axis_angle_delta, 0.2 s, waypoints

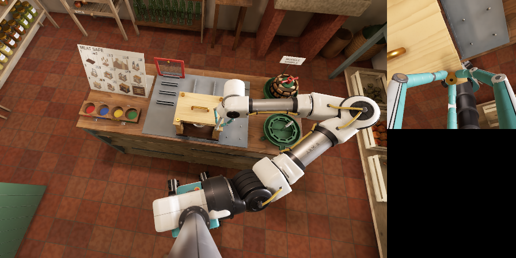R 368 -222 214, -4 9 -100, -95 -30 2, 16, tips 0 -14 198, 13 7 199, -12 8 198. Base. Camera 51 -22 1078, 35 -7 -93, -21 -98 0

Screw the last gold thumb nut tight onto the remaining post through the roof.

position: 0.0 0.0 0.0; rotation: -0.05 0.08 -1.00 36.2; gripper: 0.2; thumb: 0.0 0.8 -0.2; index: -1.2 -0.5 -0.5; middle: 1.0 -0.8 -0.4
base: 0.0 0.0 0.0
